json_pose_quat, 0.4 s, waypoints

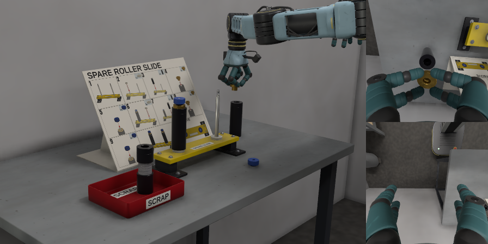R 368 -301 316, 0 0 -100, 0 100 0, 112, tips 19 -66 131, 19 66 131, -19 66 131, -19 -66 131. L 590 57 165, 0 0 -100, -5 100 0, 9, tips 19 13 107, 19 -12 108, -19 -12 108, -19 12 107. Base. Camera -435 1472 523, 64 -72 -27, -74 -67 2
{"right": {"position": [0.368, -0.301, 0.316], "rotation": [0.001, 0.000, -1.000, -0.001], "gripper": 0.112, "thumb": [0.019, -0.066, 0.131], "index": [0.019, 0.066, 0.131], "middle": [-0.019, 0.066, 0.131], "ring": [-0.019, -0.066, 0.131]}, "left": {"position": [0.590, 0.057, 0.165], "rotation": [0.002, -0.026, 1.000, 0.002], "gripper": 0.009, "thumb": [0.019, 0.013, 0.107], "index": [0.019, -0.012, 0.108], "middle": [-0.019, -0.012, 0.108], "ring": [-0.019, 0.012, 0.107]}, "base": [0.000, 0.000, 0.000]}

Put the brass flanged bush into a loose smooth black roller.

{"right": {"position": [0.368, -0.300, 0.316], "rotation": [0.000, 0.000, -1.000, -0.001]}, "left": {"position": [0.583, 0.056, 0.148], "rotation": [0.001, -0.026, 1.000, -0.001], "gripper": 0.000, "thumb": [0.019, 0.009, 0.105], "index": [0.019, -0.003, 0.102], "middle": [-0.019, -0.003, 0.101], "ring": [-0.019, 0.004, 0.102]}}
